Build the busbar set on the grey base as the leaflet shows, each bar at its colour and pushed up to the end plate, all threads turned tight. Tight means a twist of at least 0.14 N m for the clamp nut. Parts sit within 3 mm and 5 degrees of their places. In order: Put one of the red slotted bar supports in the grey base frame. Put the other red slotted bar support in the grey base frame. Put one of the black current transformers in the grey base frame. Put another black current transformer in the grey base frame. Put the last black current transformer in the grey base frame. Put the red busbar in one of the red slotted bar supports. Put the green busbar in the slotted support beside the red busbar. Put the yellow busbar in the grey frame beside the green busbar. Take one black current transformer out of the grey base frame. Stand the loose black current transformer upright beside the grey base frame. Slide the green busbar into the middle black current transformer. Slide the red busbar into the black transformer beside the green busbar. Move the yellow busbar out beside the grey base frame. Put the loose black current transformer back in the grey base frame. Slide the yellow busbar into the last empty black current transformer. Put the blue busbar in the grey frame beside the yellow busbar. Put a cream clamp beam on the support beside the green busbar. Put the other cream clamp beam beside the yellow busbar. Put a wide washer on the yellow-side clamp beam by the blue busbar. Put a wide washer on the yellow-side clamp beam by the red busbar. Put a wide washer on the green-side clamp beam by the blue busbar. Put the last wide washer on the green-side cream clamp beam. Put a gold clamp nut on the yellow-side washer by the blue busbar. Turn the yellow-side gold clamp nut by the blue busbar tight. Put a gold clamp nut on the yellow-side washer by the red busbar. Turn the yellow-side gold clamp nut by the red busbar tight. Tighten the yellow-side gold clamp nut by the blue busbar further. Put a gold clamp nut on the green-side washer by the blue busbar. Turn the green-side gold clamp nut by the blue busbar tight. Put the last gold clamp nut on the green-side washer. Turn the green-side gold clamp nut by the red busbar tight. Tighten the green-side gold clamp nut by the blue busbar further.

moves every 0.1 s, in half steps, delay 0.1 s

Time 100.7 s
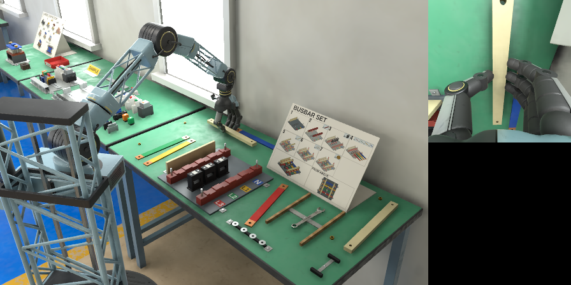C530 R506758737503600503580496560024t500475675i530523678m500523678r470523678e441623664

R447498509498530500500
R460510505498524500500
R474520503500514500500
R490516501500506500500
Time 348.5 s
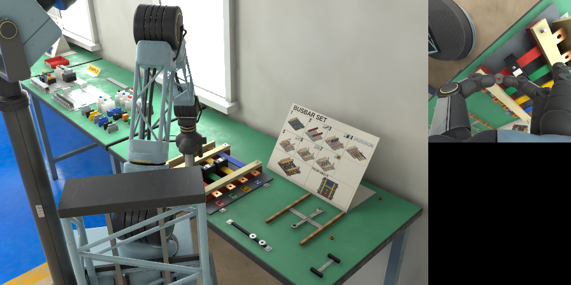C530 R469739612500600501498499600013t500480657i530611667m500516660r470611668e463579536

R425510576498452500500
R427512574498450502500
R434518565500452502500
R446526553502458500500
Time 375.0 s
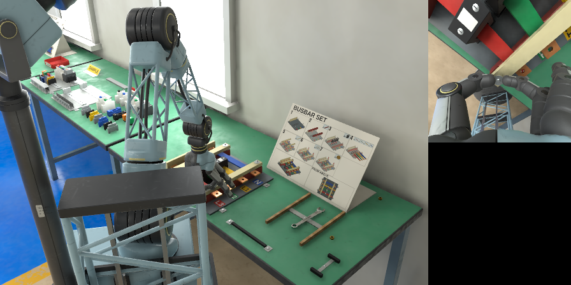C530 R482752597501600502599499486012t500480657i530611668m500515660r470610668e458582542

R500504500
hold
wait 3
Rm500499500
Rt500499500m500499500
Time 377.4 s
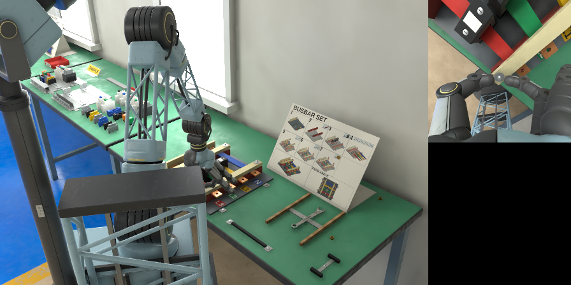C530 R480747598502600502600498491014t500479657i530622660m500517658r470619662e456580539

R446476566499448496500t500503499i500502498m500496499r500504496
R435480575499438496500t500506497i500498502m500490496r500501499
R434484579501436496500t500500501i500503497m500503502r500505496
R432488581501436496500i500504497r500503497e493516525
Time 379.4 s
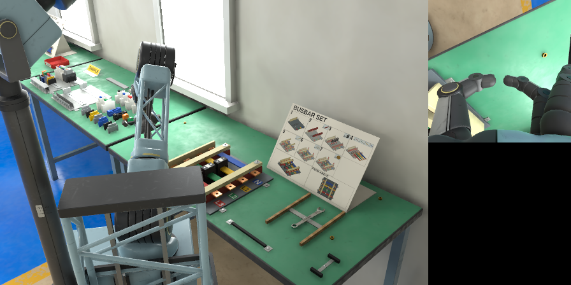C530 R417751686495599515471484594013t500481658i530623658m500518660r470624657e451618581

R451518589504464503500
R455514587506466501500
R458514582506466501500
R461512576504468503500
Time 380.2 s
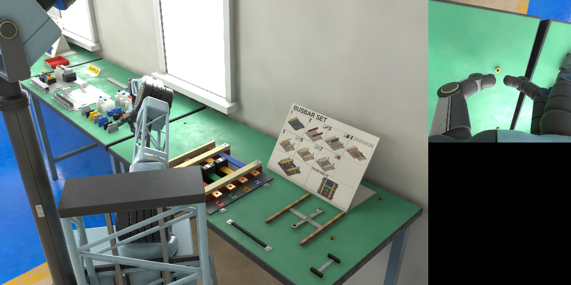C530 R400759717486598514432480571013t500481658i530623658m500518660r470624657e442663600

hold
R502498500
hold
hold
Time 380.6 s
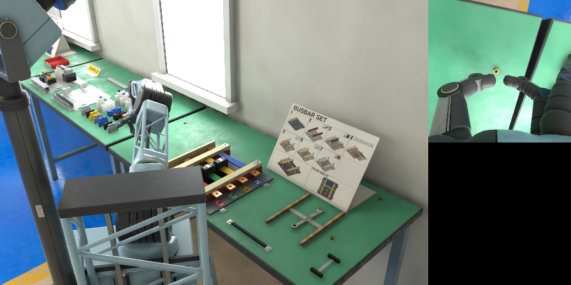C530 R400760718486598515432480570013t500481658i530623658m500518660r470624657e442663600

hold
hold
R500514498500496502500
R501528494500492502500
R501532496500494502500
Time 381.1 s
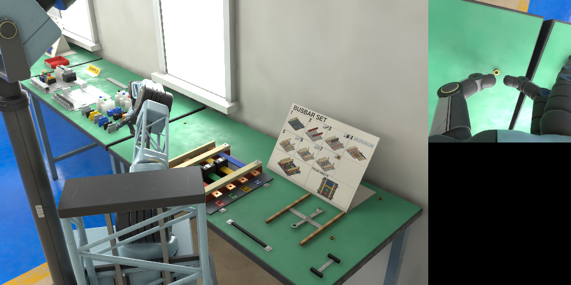C530 R400762717485598515431479569013t500481658i530623658m500518660r470624657e442664600

R500524498
R500518498
R500514500
R500508500
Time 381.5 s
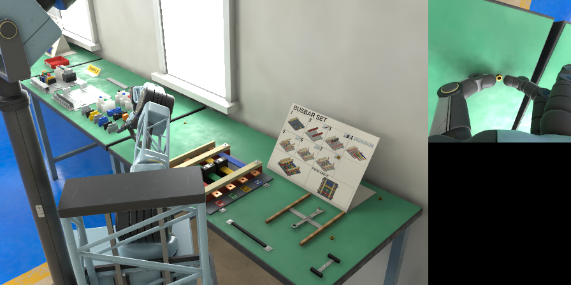C530 R400767717484598514430479568013t500481658i530623658m500518660r470624657e443666601

hold
R500500500
hold
hold
R500502500
R500504500t500499501
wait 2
R500502502
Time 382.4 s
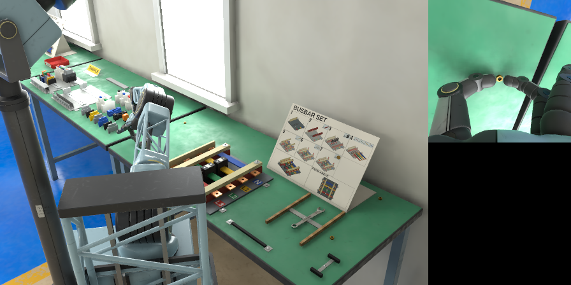C530 R400767717485598514430479568013t500481658i530623658m500518660r470624657e443667601

R502500502t500501501m500498500
Rt500505500m500495500
hold
Rt500505500m500495500
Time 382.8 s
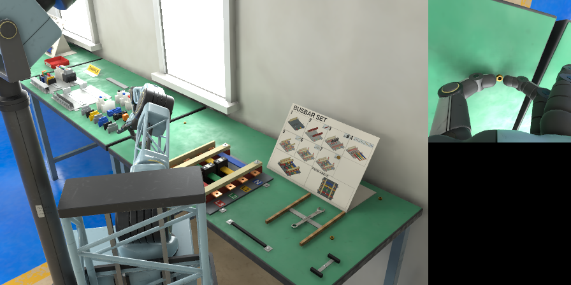C530 R400767717485598514430479568010t500482658i530623658m500516660r470624657e443667601

Rt500504500m500495500
Rt500500499i500501499m500497498r500499501
Rt500501498i500497502m500494496r500493506
Ri500494505
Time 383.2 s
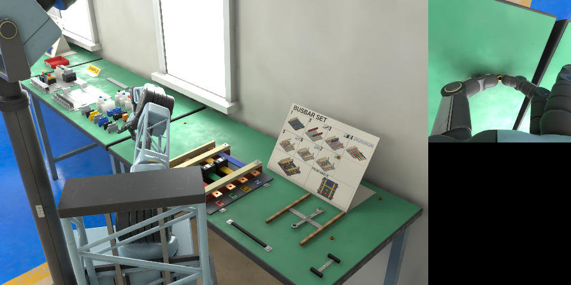C530 R400767717484598514430479568005t500485658i530623658m500514661r470624657e443667601

Rt500503498i500493506m500494497r500492506
Ri500496503r500492506
Ri500497502r500492506
Rr500492505
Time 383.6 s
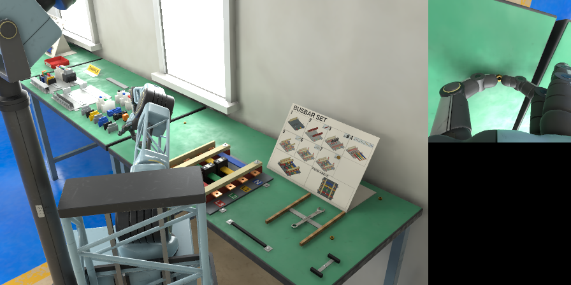C530 R400767717484598514430479568006t500484658i530614666m500513660r470615665e443667601

Ri500496502r500492505
R500498500i500496503r500493504
R500494500i500495503r500493504
R502488500
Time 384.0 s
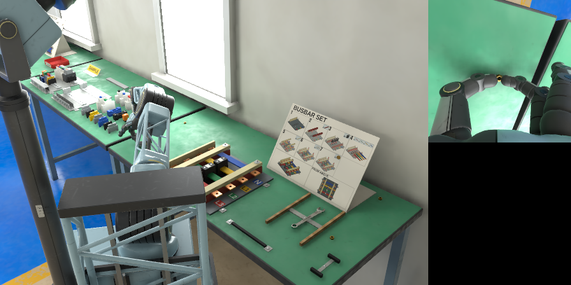C530 R400767717484598514430479568006t500484658i530610669m500513660r470605671e443667601

R516478496i500499501
R533472490i500497501r500498501
R560468480500498500500i500498501
R583468475i500500499
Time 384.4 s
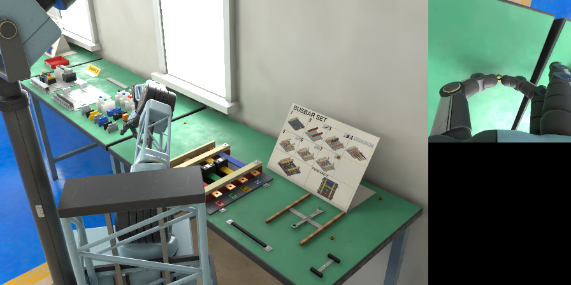C530 R405762716484598515430478568006t500484658i530605672m500513660r470601674e449658599

R597466471i500498501
R601466469
R601468469i500495502e577448474
R603470468
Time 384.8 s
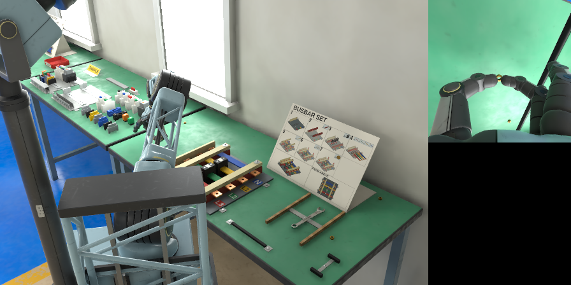C530 R423756710484598515429478567006t500484658i530604672m500513660r470600674e461647595

R603472468
R601472467
R602474464
R604478462
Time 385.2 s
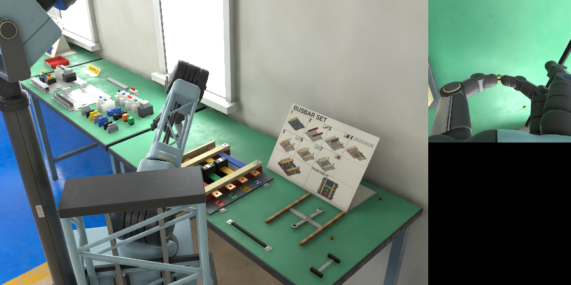C530 R445750703484598515429478567005t500484658i530600673m500513660r470600674e477637589

R602480463
R602482463
R602486463
R604488462e564486463
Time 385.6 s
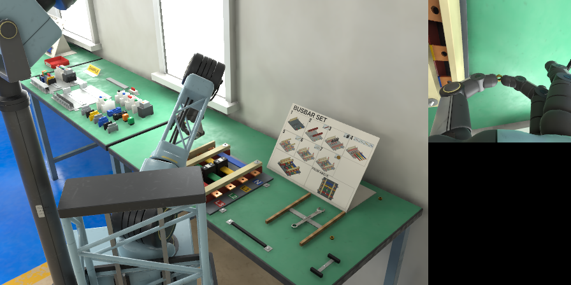C530 R467746695484598515429478567005t500484658i530600673m500513660r470600674e490630580

R604492462
R604496464
R599496469
R589500472500498502500
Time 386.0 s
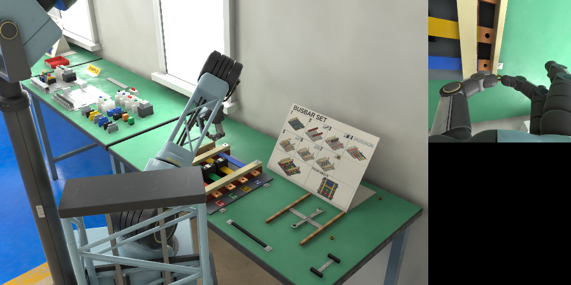C530 R492744686484598515429478567005t500484658i530600673m500513660r470600674e506626571

R564510480
R537520489498500500500
R514516496
hold
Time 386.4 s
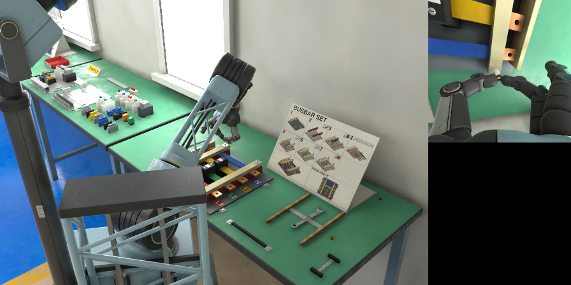C530 R504746682483597515429478567005t500484658i530600673m500513660r470600674e511628568

hold
hold
hold
R500500500
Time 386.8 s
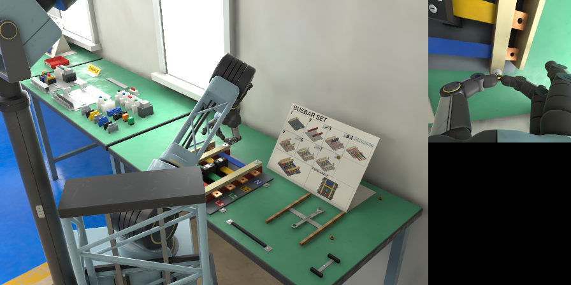C530 R505747682483598514429478567005t500484658i530600673m500513660r470600674e511628568

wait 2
R500504500
R500506500
R500508500500500498500
R500508500
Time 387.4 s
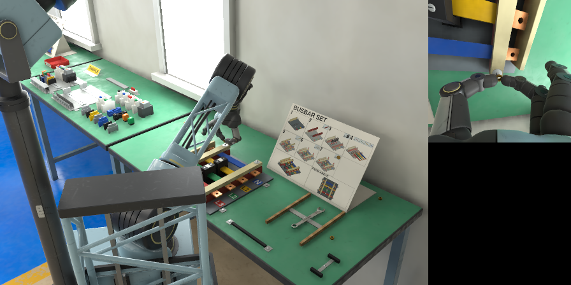C530 R505748682483598514429478567005t500484658i530600673m500513660r470600674e511629569

hold
hold
R502502500
R500504500
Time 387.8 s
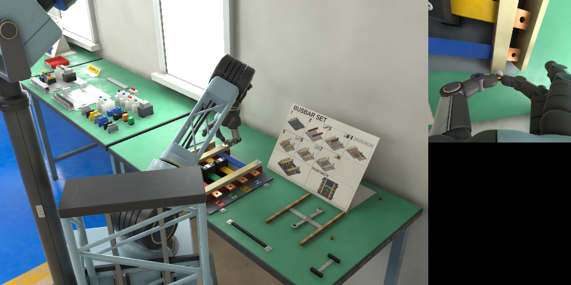C530 R505749682484598514429479567005t500484658i530600673m500513660r470600674e510629569

R500506500
R500506500
R500506500
R500506500
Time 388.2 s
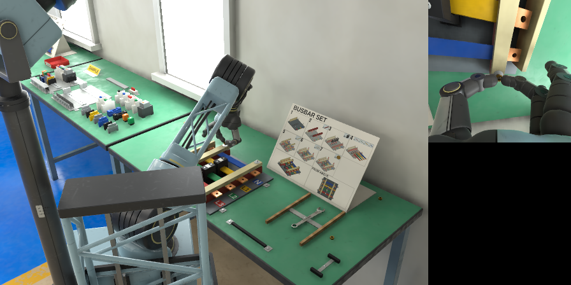C530 R505750682484598514429479567005t500484658i530600673m500513660r470600674e511630570

hold
hold
R498502500500534500500t500504498i500500501m500493496
R498502500500570498500i500498502m500492496r500497501
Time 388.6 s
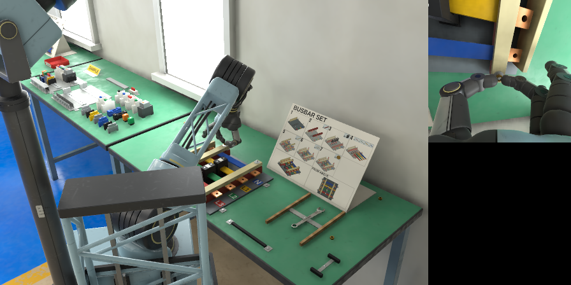C530 R505751682484598514429479567006t500484658i530600673m500513661r470600674e511630570

R496502499500584498500i500496502r500496502
R498502500500584498500t500505498r500496502
R498502500500584500500i500497501
R498502500500584498500
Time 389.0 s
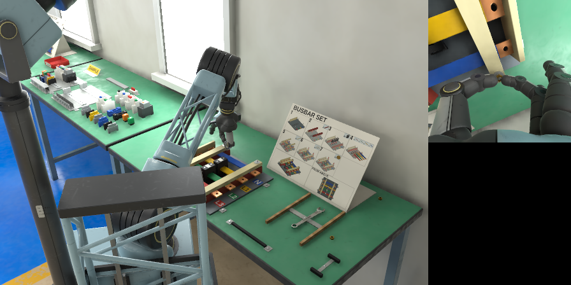C530 R505751682495598520476479595005t500484658i530597675m500513661r470597675e498621571

R498502500500584498500
R498502500500584498500e422492524
R500504500500584500500
R500504500500584500500
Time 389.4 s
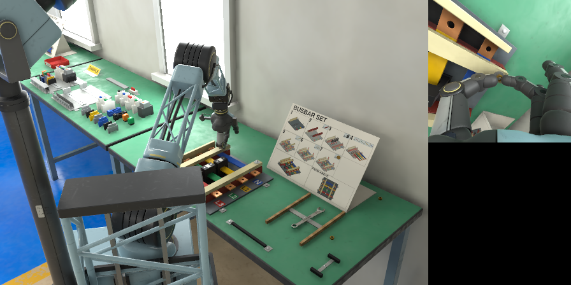C530 R505751682509598519543479588005t500484658i530596676m500513661r470596676e478617577

R502504500498584498500
R502504500498586498500
R502504500498588498500
R502504500500590498500
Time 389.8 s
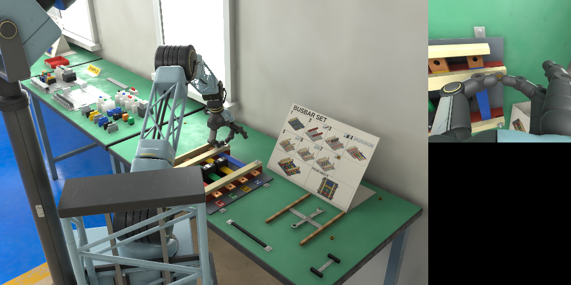C530 R505750683517598511583479551005t500484658i530596676m500513661r470596676e466620581

R504504499500592498500
R504504499498594498500
R504504499498594500500
R504504499500594500500
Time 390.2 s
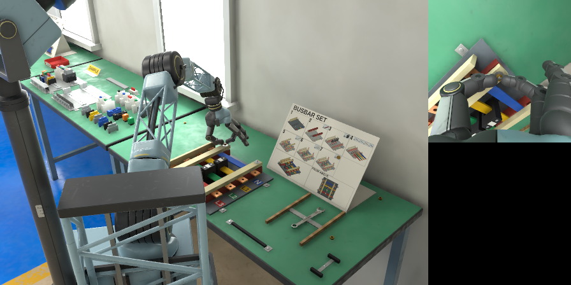C530 R505750683520598497597479487005t500484658i530596676m500513661r470596676e456630588

R504504498500590498500
R504504498498560498500
hold
hold
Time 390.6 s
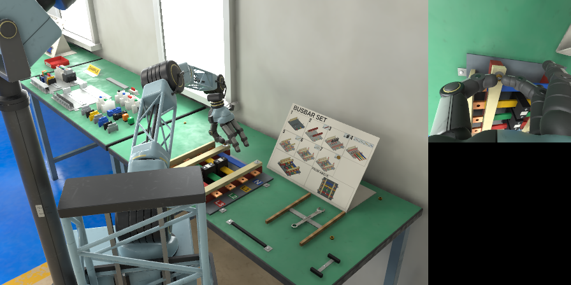C530 R505750682515598486572479434005t500484658i530596676m500513661r470596676e454639593

hold
R504500498m500490494
R504496498t500506497m500489493r500499500
R504494498i500499501
R502496498
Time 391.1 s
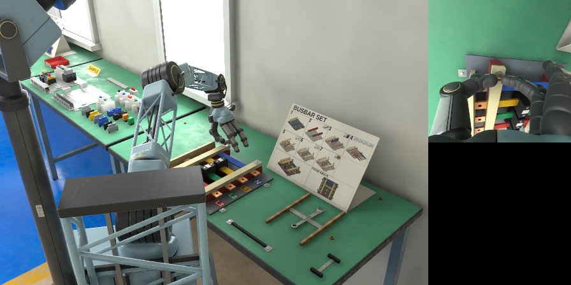C530 R505750682515598486571479433005t500483659i530596676m500512661r470595676e454639593

hold
hold
R500496498500504500500t500504498m500495497
R498494500500500500500t500501500m500499500
R498496498500466500500t500499500m500504502
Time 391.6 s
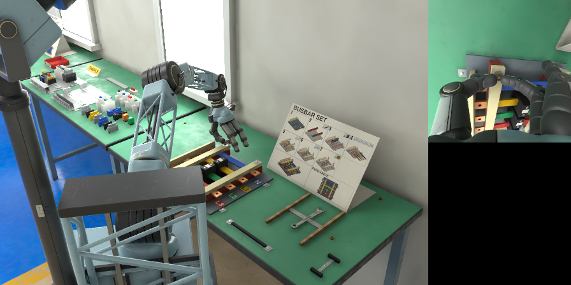C530 R505750682515598486570479432001t500484659i530595677m500508658r470594676e454639593

R498500496498426502500t500498500m500505502
R498498496500406502500t500497500m500504501e511446472
R498498498500404500500t500496500i500511494m500505500r500511495
R498498498500406500500t500498500i500517491m500505500r500519490
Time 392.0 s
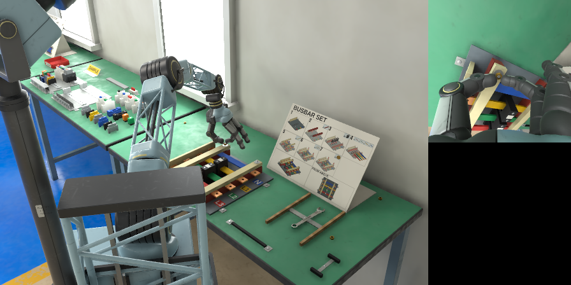C530 R505749682519598493593479469007t500482659i530595677m500513661r470594676e455632589

R498500498500408500500t500499499i500517490r500520488
R499500496502410502500i500515490r500516489
R501502496502412502500t500500499i500510492r500512491
R502502498500414502500i500510492r500508493e567470471
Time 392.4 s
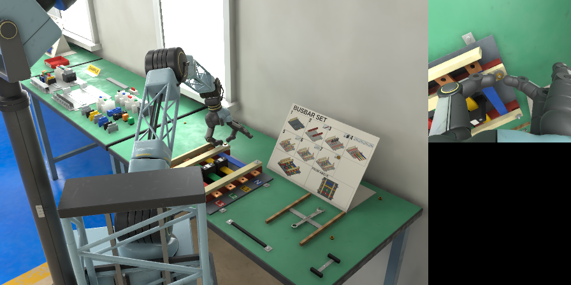C530 R505749682520598507591479536014t500480658i530614666m500517661r470616664e461622583

R502502500500416500500i500505496m500500499
R502502498500418502500r500502498
R500502498500418502500i500504497
R504502499500418502500r500501499
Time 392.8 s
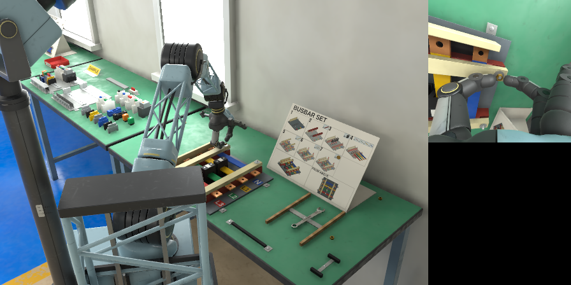C530 R504750682512598517552479583013t500480658i530622659m500517660r470623658e475617577

R504504499500416502500
R504504499500416502500
R502502500500418502500e592530478
R502500500500418502500t500503500m500497500
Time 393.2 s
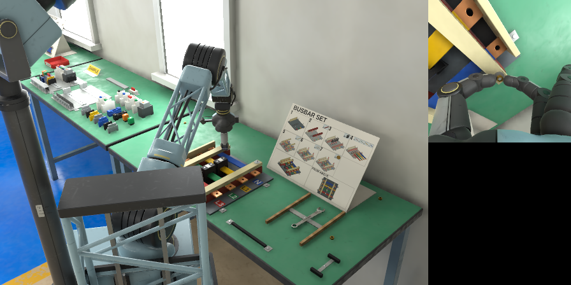C530 R505751682500598521493479598013t500480658i530624658m500517660r470624657e492619573

R504500499500418502500t500505500m500495500
R504500501501422504500
R502502502500444502500t500504500m500495500
R502502502500474502500t500499500m500500501
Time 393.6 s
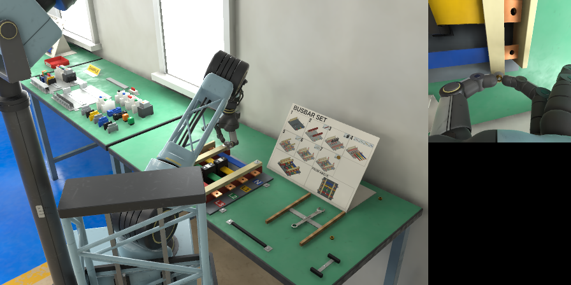C530 R505751682488598517438479576007t500483658i530624658m500514660r470624657e508627569

R498500500498520500500t500501499i500500499m500497498r500499502
R498502498498562500500t500503497i500496503m500494496r500496504
R496500499500582500500t500507496i500493506m500489494r500493506
R496500499500586500500i500493506r500493506
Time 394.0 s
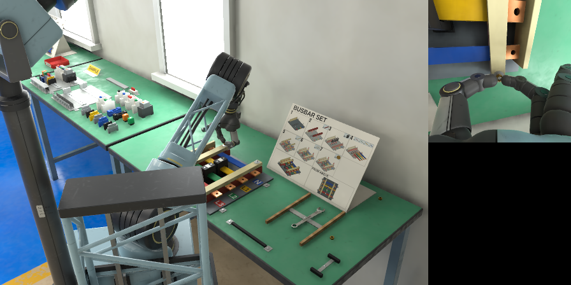C530 R505751682489598517446479581006t500484658i530620661m500513660r470623658e506626570

R498500498500584500500t500506497i500494504m500490495r500492506
R498502498500584498500i500495504r500492506
R498502498500586498500i500495503r500492506
R498502498498586500500i500494504r500492505
